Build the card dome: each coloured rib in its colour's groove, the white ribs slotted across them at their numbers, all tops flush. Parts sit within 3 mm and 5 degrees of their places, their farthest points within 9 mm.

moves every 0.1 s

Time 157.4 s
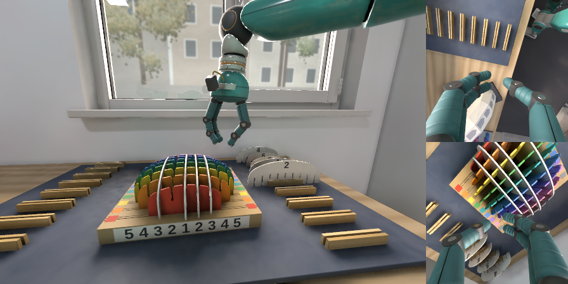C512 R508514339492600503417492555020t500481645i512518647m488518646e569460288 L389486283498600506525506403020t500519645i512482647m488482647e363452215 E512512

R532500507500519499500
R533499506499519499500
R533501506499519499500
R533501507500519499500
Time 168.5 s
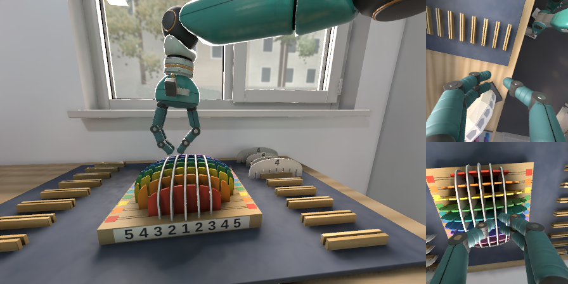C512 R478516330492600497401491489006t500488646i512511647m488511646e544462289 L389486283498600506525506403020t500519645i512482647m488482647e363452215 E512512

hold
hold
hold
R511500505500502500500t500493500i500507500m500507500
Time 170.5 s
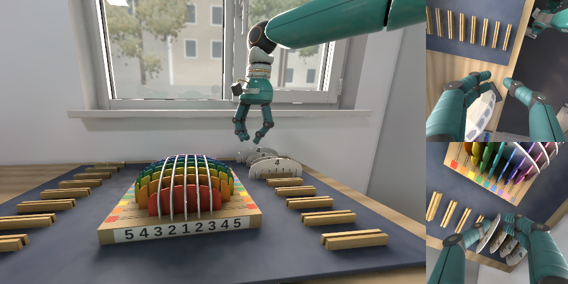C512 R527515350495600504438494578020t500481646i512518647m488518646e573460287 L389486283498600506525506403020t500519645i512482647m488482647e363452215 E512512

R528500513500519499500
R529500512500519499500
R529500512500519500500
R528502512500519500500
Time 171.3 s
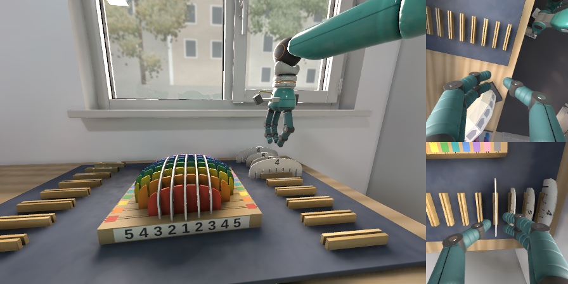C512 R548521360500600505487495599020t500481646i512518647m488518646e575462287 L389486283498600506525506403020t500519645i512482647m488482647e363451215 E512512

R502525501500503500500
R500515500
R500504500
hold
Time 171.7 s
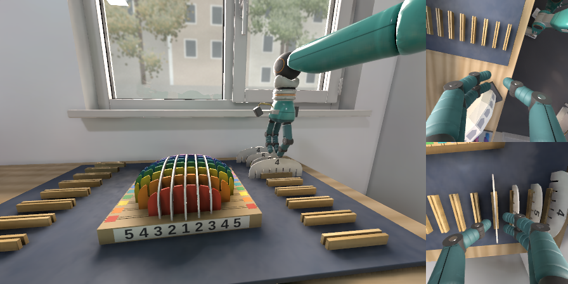C512 R549528360500600505490495599020t500481646i512518647m488518646e575466287 L389486283498600506525506403020t500519645i512482647m488482647e363452215 E512512

hold
R500506500501500500500t500505500i500495500m500495500
R500512500
R501513500t500505500i500495500
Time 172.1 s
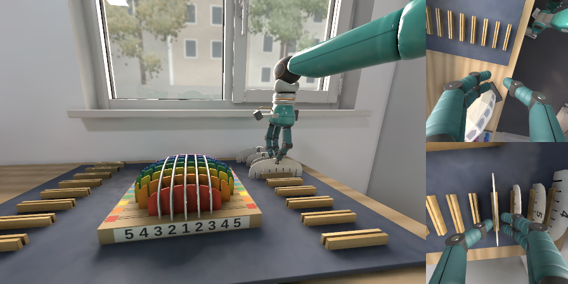C512 R549531360500600505490495599012t500485646i512514647m488515647e575467287 L389486283498600506525506403020t500519645i512482647m488482647e363451215 E512512

R500509500500500499500t500505500i500495500m500495500
R500506500t500505500i500495500m500495500
R500504500t500505500i500495500m500495500
Rt500505500i500494500m500495500
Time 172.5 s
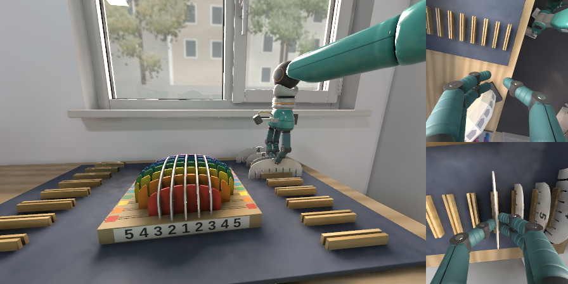C512 R549533360501600505490495599002t500490646i512509647m488510647e575469287 L389486283498600506525506403020t500519645i512482647m488482647e363452215 E512512

Rt500505500i500494500m500495500
Rt500501500i500499500m500497500
Rt500504498i500497498m500498499
R500499500t500508496i500495497m500496498
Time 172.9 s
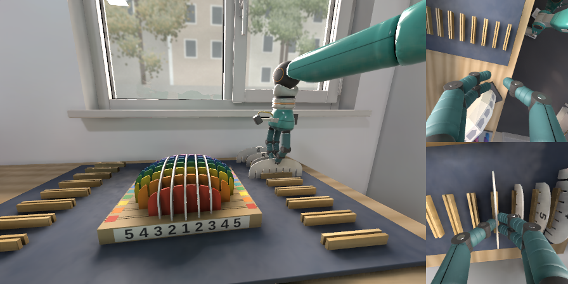C512 R549533360501600505490495599000t500491646i512508647m488508647e575469287 L389486283498600506525506403020t500519645i512482647m488482647e363452215 E512512

R500491500t500510495i500493496m500494497
R500479500
R500464500i500492497m500493497
R500455499
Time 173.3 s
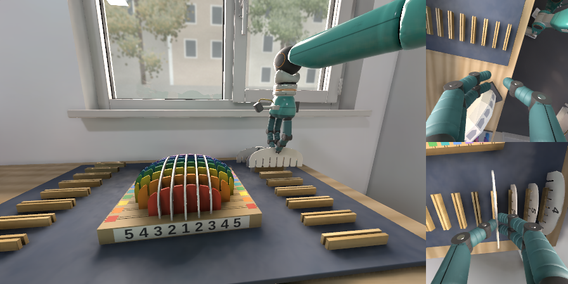C512 R549522360501600506490495599000t500492645i512508647m488508647e576464287 L389486283498600506525506403020t500519645i512482647m488482647e363452215 E512512

R497455497e499474499
R494460496500498500500e498476499
R491470495500492500500
R489480494500486500500
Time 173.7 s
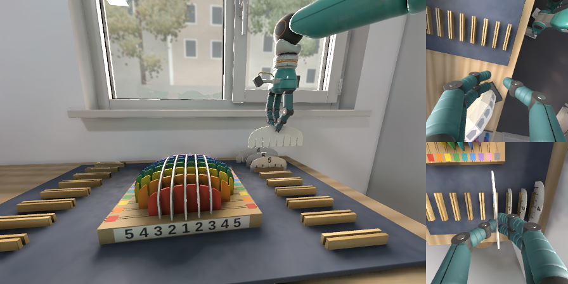C512 R546507358500600506482494598000t500492645i512507647m488508647e575455286 L389486283498600506525506403020t500519645i512482647m488482647e363451215 E512512

R487487493500483500500
R485490492500481500500
R484493491500481500500
R483496490500482500500
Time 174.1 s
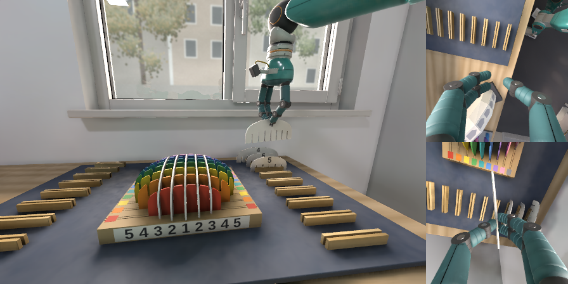C512 R540503355498600506456494589000t500492645i512507647m488508647e576453286 L389486283498600506525506403020t500519645i512482647m488482647e363451215 E512512

R483498490500482500500
R483500490500482500500
R482501490500482500500
R482501490500482501500e498498501
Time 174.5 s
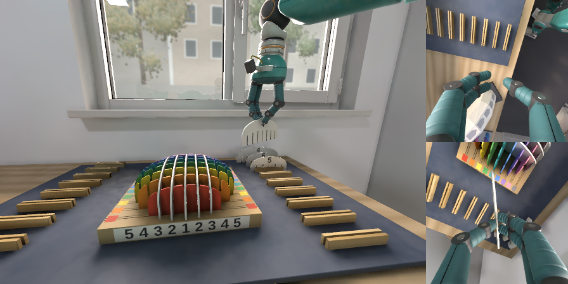C512 R532502350497600505433494574000t500492645i512507647m488508647e576453286 L389486283498600506525506403020t500519645i512482647m488482647e363452215 E512512

R482500490500481501500
R483500490500482500500
R482501490500482500500
R483500490500482500500
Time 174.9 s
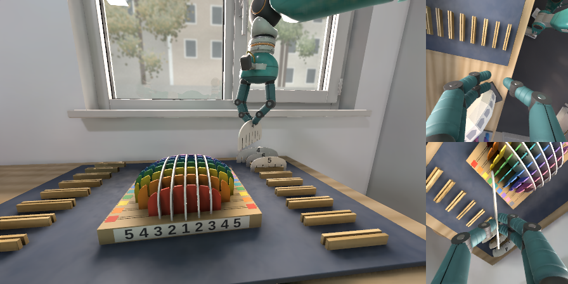C512 R524503346495600504415494553000t500492645i512507647m488508647e574453286 L389486283498600506525506403020t500519645i512482647m488482647e363452215 E512512

R483500490500482500500
R483500490500482500500
R482501490500482500500
R482501490500482500500
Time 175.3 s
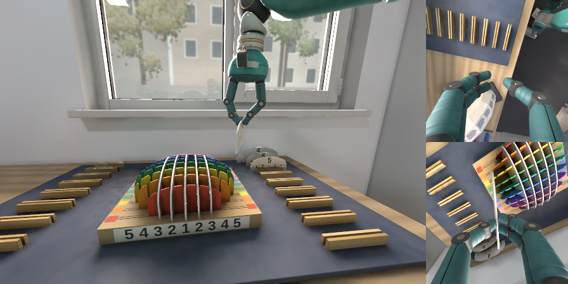C512 R516503341494600502404494528000t500492645i512507647m488508647e572454287 L389486283498600506525506403020t500519645i512482647m488482647e363452215 E512512

R483501491500482500500
R482500491500482500500e493498500
R482500490500482500500e490497502
R482501490500482500500e491499501
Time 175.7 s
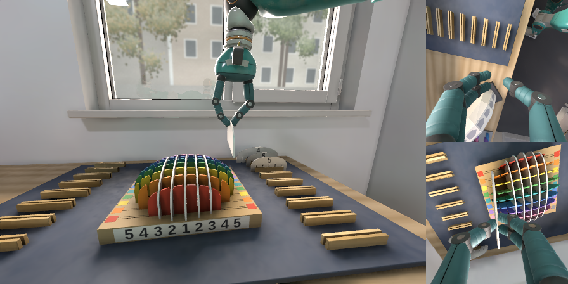C512 R509503337494600501400494501000t500492645i512507647m488508647e568453288 L389486283498600506525506403020t500519645i512482647m488482647e363452215 E512512

R482503490500485500500
R482506490500488500500
R485512491500493500500
R488516493
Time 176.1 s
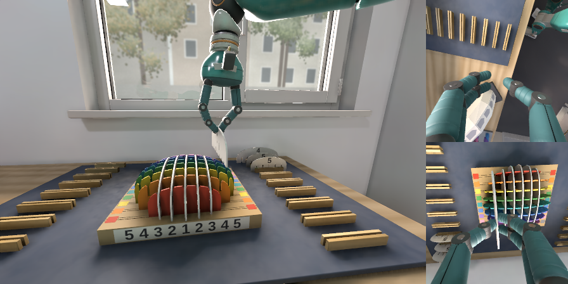C512 R502506334494600500401494486000t500492645i512507647m488508647e565455288 L389486283498600506525506403020t500519645i512482647m488482647e363452215 E512512

R494511497
hold
R500500500
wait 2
R500501500499501502500
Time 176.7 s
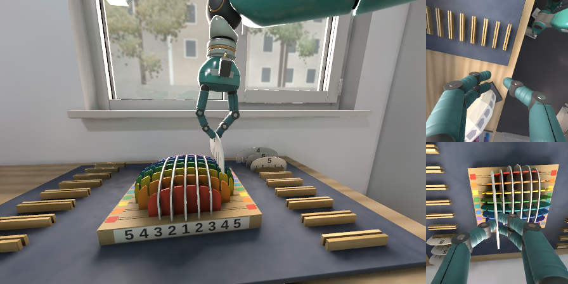C512 R501509333494600500401494486000t500492645i512507647m488508647e564457288 L389486283498600506525506403020t500519645i512482647m488482647e363452215 E512512

R500502500
R501506500500501501500
R501510500
R500512500
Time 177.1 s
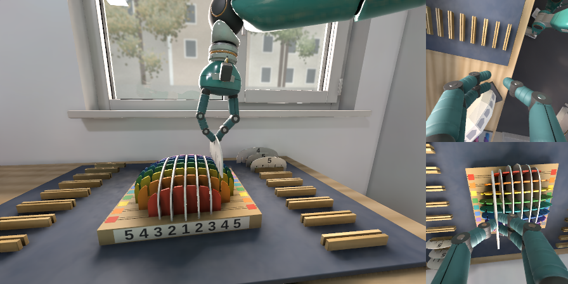C512 R501511333492600500401492488000t500492645i512507647m488508647e565459288 L389486283498600506525506403020t500519645i512482647m488482647e363452215 E512512

R500512500
R500512500
R500511500m500492496
R500507500
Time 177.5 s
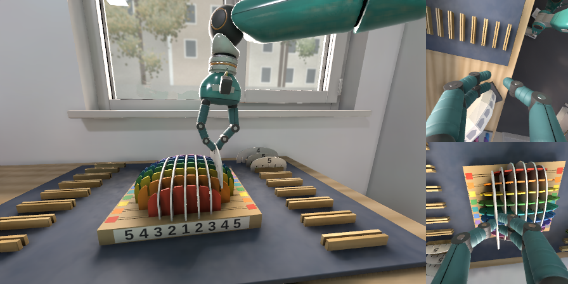C512 R501516333492600500401492488000t500492645i512507647m488508647e566462289 L389486283498600506525506403020t500519645i512482647m488482647e363452215 E512512

hold
hold
hold
hold
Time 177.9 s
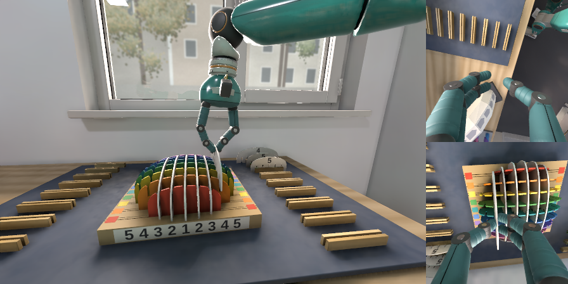C512 R501517333492600500401492488000t500492645i512507647m488507646e566462289 L389486283498600506525506403020t500519645i512482647m488482647e363452215 E512512

R500501500499499500500
R499502500
R499504500500499500500
R500505500
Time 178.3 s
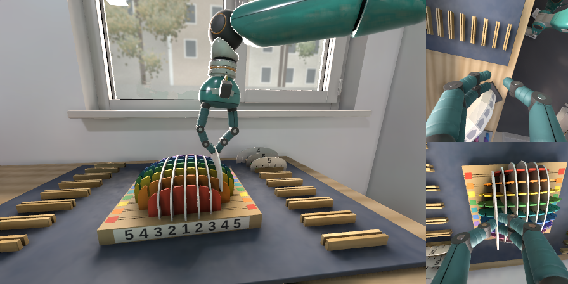C512 R501518333492600499401492486000t500492645i512507647m488507646e565463289 L389486283498600506525506403020t500519645i512482647m488482647e363452215 E512512

R500506500
R500505500
R500505500
R500506500
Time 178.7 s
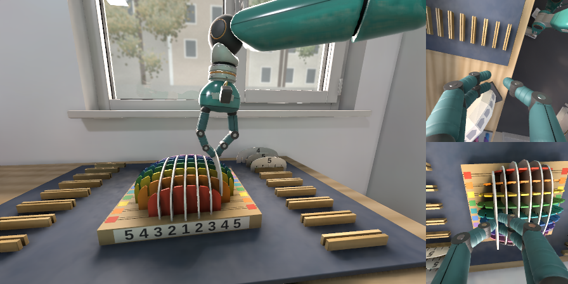C512 R501520332492600499401492486000t500492645i512507647m488507646e565464289 L389486283498600506525506403020t500519645i512482647m488482647e363452215 E512512

R500506500
R500506500
R500506500
R500506500
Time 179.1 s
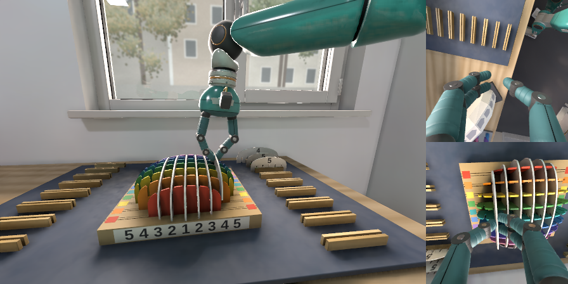C512 R501523332492600499401492486000t500492645i512507647m488507646e565465289 L389486283498600506525506403020t500519645i512482647m488482647e363452215 E512512

hold
hold
hold
Rt500508497i500493497m500494498
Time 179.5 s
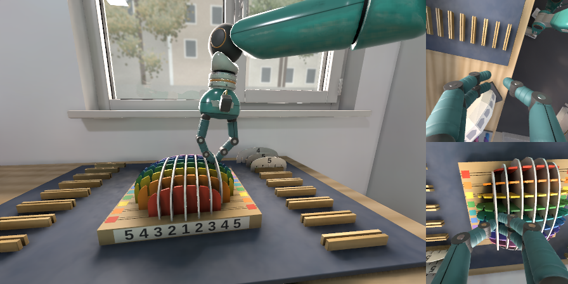C512 R501523332492600499401492486000t500492645i512507647m488507646e565466289 L389486283498600506525506403020t500519645i512482647m488482647e363452215 E512512

Rt500504499i500497499m500497499
Rt500499500i500501500m500501500
Rt500499500i500502500m500501500
Rt500497500i500503500m500503500
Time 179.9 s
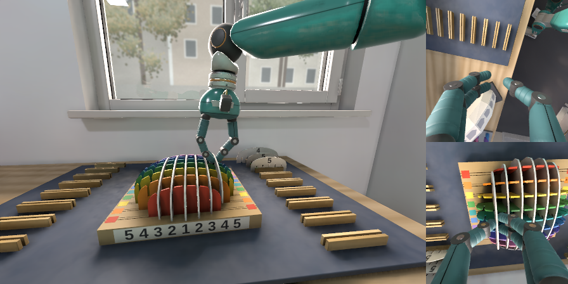C512 R501523332492600499401492486001t500491646i512509647m488509647e565466289 L389486283498600506525506403020t500519645i512482647m488482647e363452215 E512512

hold
hold
Ri500501500
hold
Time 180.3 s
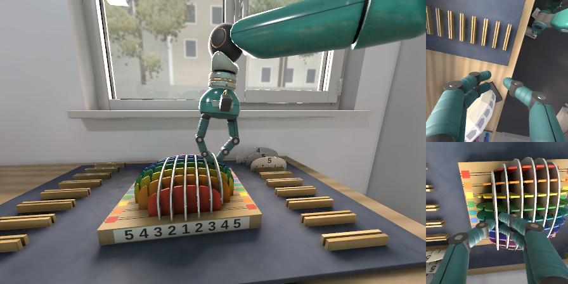C512 R501523332492600499401492486005t500488646i512511647m488511647e565466289 L389486283498600506525506403020t500519645i512482647m488482647e363452215 E512512

R500495500
R500487500
R500486500e500489500
R500493500
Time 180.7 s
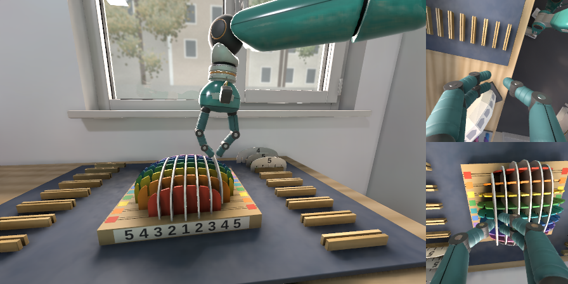C512 R501519333492600499401492486006t500488646i512511647m488511647e565463289 L389486283498600506525506403020t500519645i512482647m488482647e363452215 E512512

hold
hold
R500500506497500493500
R500499512495499485500
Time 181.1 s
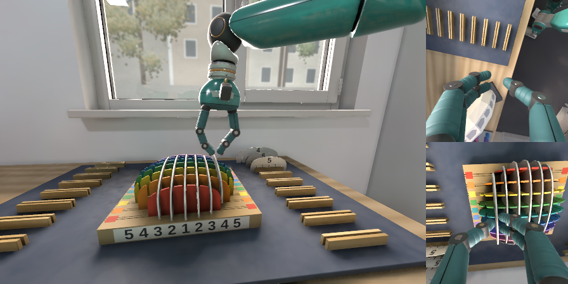C512 R501519334496600497401495486006t500488646i512511647m488511647e562462289 L389486283498600506525506403020t500519645i512482647m488482647e363452215 E512512

R499499515494499482500
R500501514495499483500
R501501508497499489500
hold
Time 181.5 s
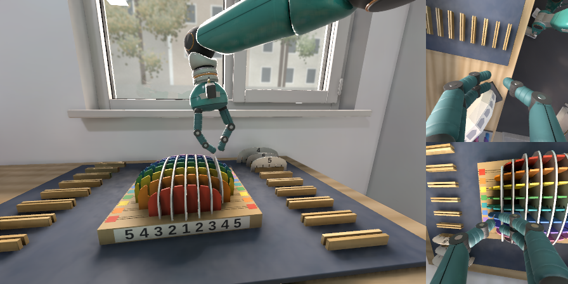C512 R502519338518598490403516484006t500488646i512511647m488511647e540460288 L389486283498600506525506403020t500519645i512482647m488482647e363451215 E512512

hold
hold
hold
R499502501
